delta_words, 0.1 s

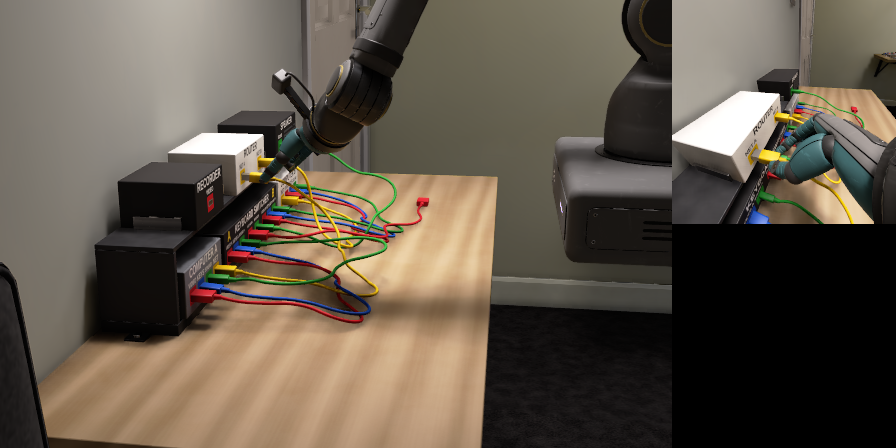R -93 277 1213, -72 68 12, 23 7 97, 3, tips 12 28 104, 14 50 105, 6 38 53. Base. Camera 1165, 0 28 96, 100 1 0

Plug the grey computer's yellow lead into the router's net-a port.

R left 4 up 1 tipaway 0 close 3t502514496i502486495m500500500 B500500500
